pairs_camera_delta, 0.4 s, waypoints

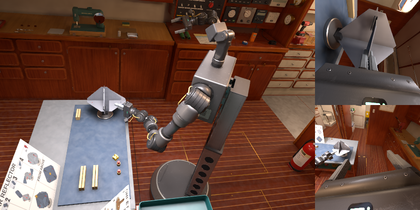R 130 -596 1656, -97 25 6, -20 -87 45, 110. L -295 1 1568, -90 -36 25, 12 -75 -65, 1. Base. Camera 2018, 13 -75 -64

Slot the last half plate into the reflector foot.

R: position x=+0 y=+0 z=+0 | L: position x=-28 y=+0 z=-7 grip=-1 | base forward=+0 left=+0 turn_left=+0.0
